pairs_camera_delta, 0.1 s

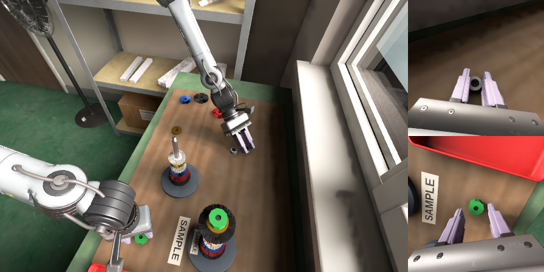R -169 253 513, -2 64 77, -97 18 -17, 45. L 159 43 732, 45 88 12, -79 46 -40, 25. Base. Camera 615, 2 -64 -77

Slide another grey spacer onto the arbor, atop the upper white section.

L: position x=+0 y=+0 z=+0 grip=-10 | base forward=+0 left=+0 turn_left=+0.0
